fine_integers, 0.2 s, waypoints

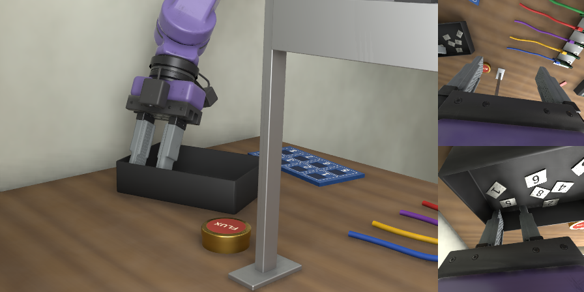R 647 -274 834, 44 11 -89, -26 97 -1, 32. L 546 17 1072, 0 0 -100, 0 100 0, 94. Camera 1216 342 1093, -73 -63 -26, -66 75 2
64738,-27424,83405,-3543,26513,773,3200,54631,1744,107215,-3,31404,-6,9400

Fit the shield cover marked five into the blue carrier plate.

64765,-27550,82474,-4470,26736,983,3200,54619,1734,107221,-6,31403,-6,9400
